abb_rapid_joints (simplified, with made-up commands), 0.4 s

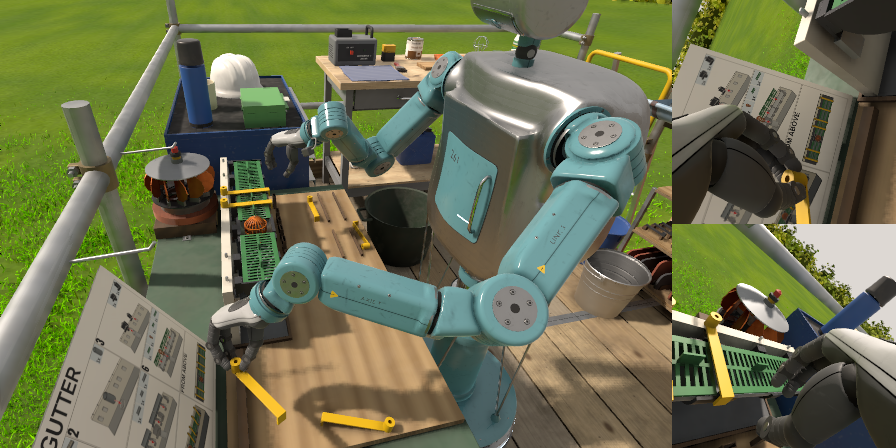R joints 35 18 -26 120 -23 -115 54, 508 -279 975, 18 -19 -96, 67 -69 27, 33, tips 15 23 124, 24 71 126, 6 70 125. L joints 59 30 -47 73 41 -61 -7, 656 245 893, 13 24 -96, -86 52 1, 9, tips 15 -34 124, 24 -57 125, 7 -58 125. Torso joints 311. Base. Camera 618 678 1456, -23 -79 -57, -97 25 4
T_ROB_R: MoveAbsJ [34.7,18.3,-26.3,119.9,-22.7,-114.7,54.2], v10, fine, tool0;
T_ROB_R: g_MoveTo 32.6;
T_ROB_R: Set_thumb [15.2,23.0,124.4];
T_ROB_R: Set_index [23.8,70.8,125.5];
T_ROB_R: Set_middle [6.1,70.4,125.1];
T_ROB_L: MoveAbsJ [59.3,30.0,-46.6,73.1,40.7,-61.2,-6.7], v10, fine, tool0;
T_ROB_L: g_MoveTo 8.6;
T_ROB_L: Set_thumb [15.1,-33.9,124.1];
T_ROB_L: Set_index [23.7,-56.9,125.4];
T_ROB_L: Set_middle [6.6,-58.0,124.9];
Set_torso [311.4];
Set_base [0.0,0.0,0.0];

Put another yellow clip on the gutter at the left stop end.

T_ROB_R: MoveAbsJ [34.5,18.3,-26.3,119.8,-22.7,-114.5,54.3], v10, fine, tool0;
T_ROB_R: g_MoveTo 32.4;
T_ROB_R: Set_thumb [15.6,23.2,123.9];
T_ROB_R: Set_index [23.7,70.8,125.5];
T_ROB_R: Set_middle [6.0,70.5,125.1];
T_ROB_L: MoveAbsJ [62.4,27.7,-45.5,76.4,28.9,-73.6,13.3], v150, fine, tool0;
T_ROB_L: g_MoveTo 0.0;
T_ROB_L: Set_thumb [16.2,-48.3,119.6];
T_ROB_L: Set_index [22.2,-49.6,123.0];
T_ROB_L: Set_middle [5.9,-51.7,122.5];
Set_torso [312.5];
